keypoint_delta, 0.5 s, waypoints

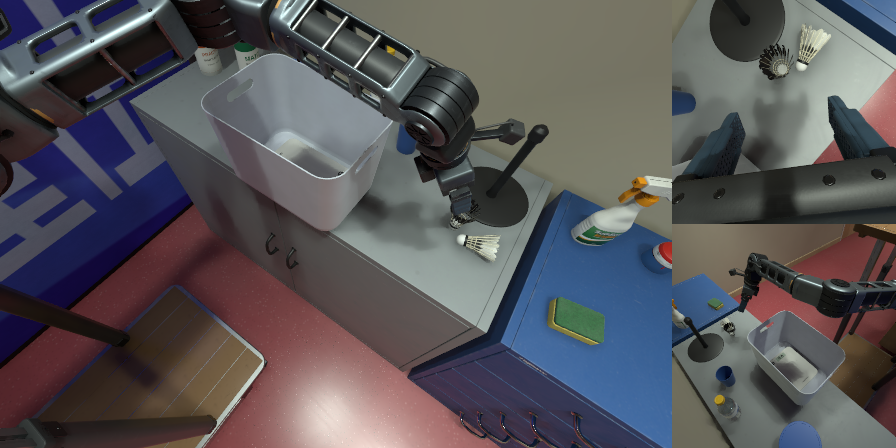R 224 445 349, 42 89 18, 21 10 -97, 86. Camera 1538, 3 86 51, 100 -3 0

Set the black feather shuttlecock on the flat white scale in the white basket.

R574582540480510494519489506
